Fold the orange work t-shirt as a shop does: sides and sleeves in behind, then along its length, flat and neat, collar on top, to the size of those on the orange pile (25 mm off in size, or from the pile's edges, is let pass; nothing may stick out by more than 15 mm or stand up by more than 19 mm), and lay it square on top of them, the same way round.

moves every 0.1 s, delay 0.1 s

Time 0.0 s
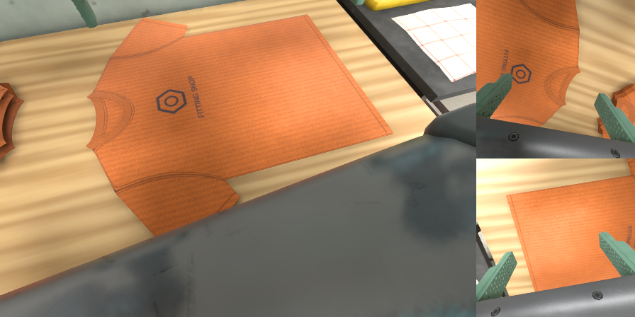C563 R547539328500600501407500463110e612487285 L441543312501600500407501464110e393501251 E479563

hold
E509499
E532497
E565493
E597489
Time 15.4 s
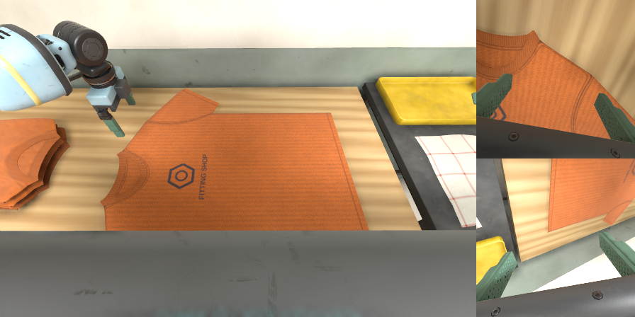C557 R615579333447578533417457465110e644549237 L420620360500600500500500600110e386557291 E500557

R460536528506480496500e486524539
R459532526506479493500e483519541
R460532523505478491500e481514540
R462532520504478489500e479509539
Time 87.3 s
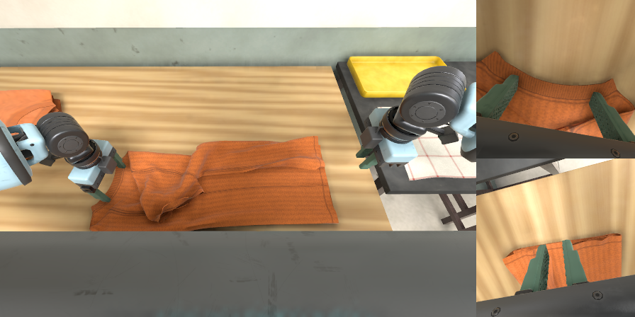C557 R574615322500600510500510400020e632556267 L411644322501600501512499599095e365563265 E500557

L489504503499497501500
L488504504499497501504
L488504504499498500500
L487504503499498500500
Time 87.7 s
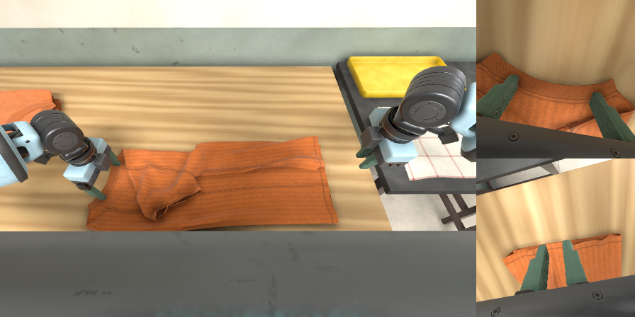C557 R574615322500600510500510400020e632556267 L407644324500600501509499600095e364563264 E500557

L487504502499497501500
L487504502499497501508
L487504502
L487504502499498500500
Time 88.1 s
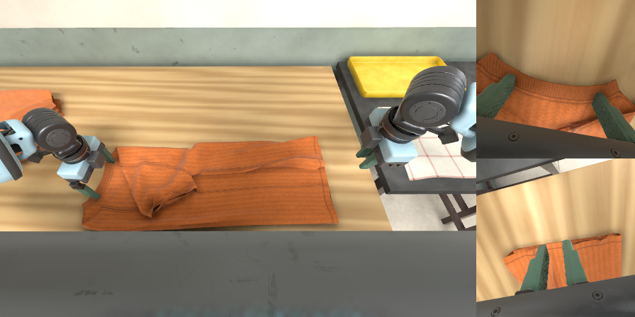C557 R574615322500600510500510400020e632556267 L402644325500600501506499600103e364562263 E500557

L487504501499498500500
L486504501499498501504
L486504501499498501500
L486504501499498500500
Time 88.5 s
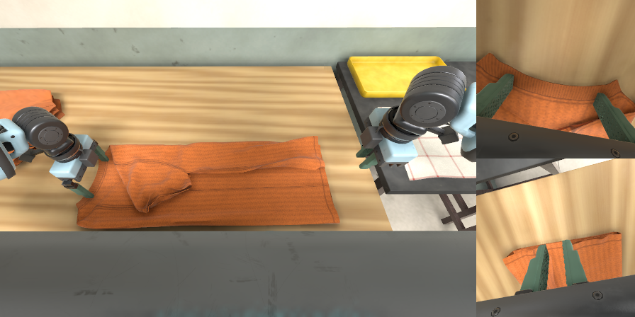C557 R574615322500600510500510400020e632556267 L397644326500600501503499600107e363562262 E500557

L486504501499498500500e499497500
L487504501499498501503
L489504500
L490504500
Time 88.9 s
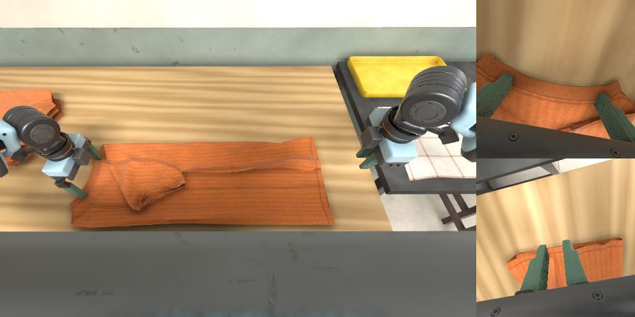C557 R574615322500600510500510400020e632556267 L393644327500600501501499600110e362560261 E500557

L491504499499499500500
L493504499
hold
L497504499
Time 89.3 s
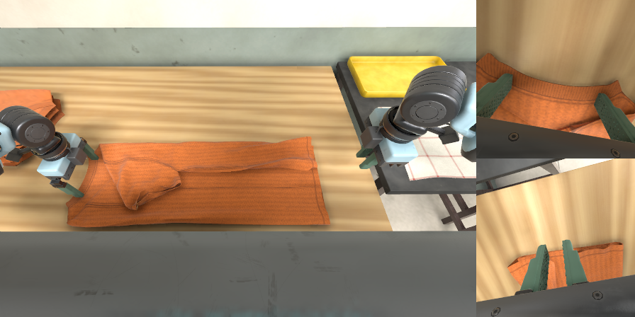C557 R574615322500600510500510400020e632556267 L390644327501600501500499600110e362560260 E500557

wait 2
L498496499
L498487498
L501478499
L503474498
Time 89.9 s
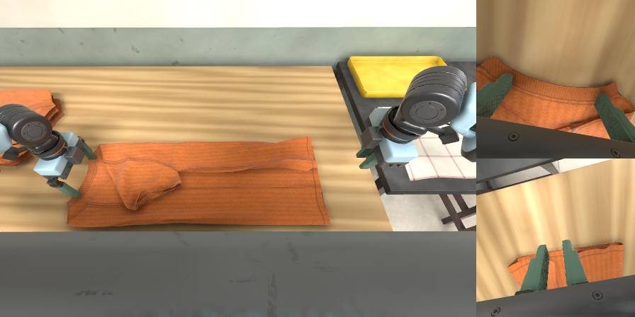C557 R574615322500600510500510400020e633556267 L390642326500600500500500600110e361559259 E500557

L508474496499498500500
L513474493499496500500
L521475489500493500500
L530475486500491500500
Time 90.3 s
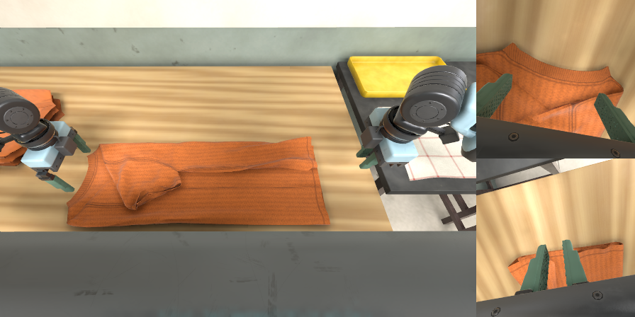C557 R574615322500600510500510400020e632556267 L393630324500600500497500600110e360555257 E500557

L535479484500489500500
L537484484500488500500e503496507
L536488486500489500500
L535492487499490500500
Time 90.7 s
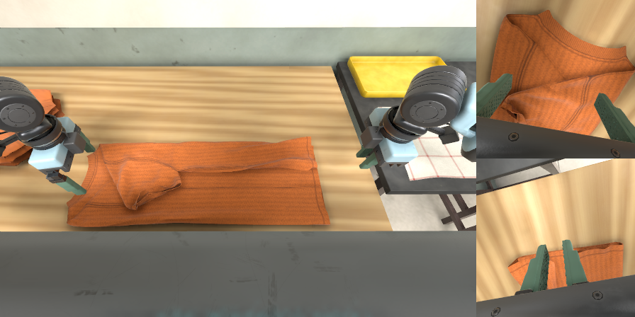C557 R574615322500600510500510400020e632556267 L408621318500600501481499598110e360554258 E500557

L535495488499489500500
L534496489500489500500
L531497490500490499500
L527498491500491499500
